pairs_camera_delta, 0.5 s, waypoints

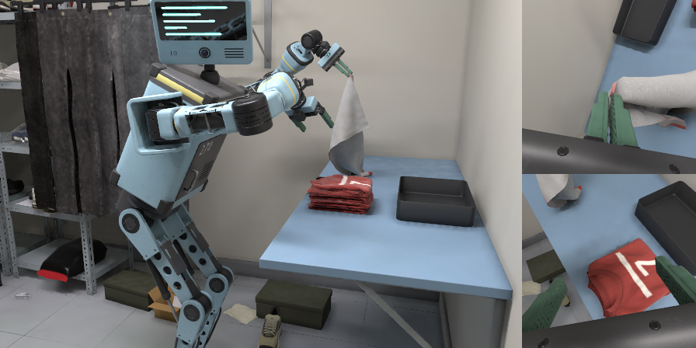R 194 -168 1686, 57 57 59, 75 -5 -66, 108. L 357 -412 1970, 70 70 -15, -65 71 26, 5. Base. Camera 1361, 0 -97 -25

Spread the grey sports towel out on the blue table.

R: position x=+7 y=-5 z=+6 rotation rx=+3.8 ry=-5.1 rz=-5.0 | L: position x=-14 y=-47 z=-79 rotation rx=-5.1 ry=+0.2 rz=-5.1 grip=-5 | base forward=+0 left=+1 turn_left=+0.0
